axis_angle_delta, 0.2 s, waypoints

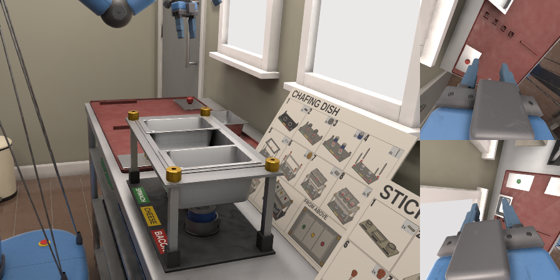R 674 -272 472, 47 -30 -83, -85 -38 -35, 52. L 667 83 321, 5 -23 -97, -92 -38 4, 49. Base. Camera 150 -1596 490, 33 89 -32, 94 -34 4

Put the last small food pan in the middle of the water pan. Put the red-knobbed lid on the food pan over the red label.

right position: 0.0 0.3 0.1; rotation: -0.98 0.11 0.19 0.1; gripper: 5.3
left position: 0.1 0.4 0.0; rotation: -0.15 0.96 0.25 0.3
base: 0.0 0.1 0.0
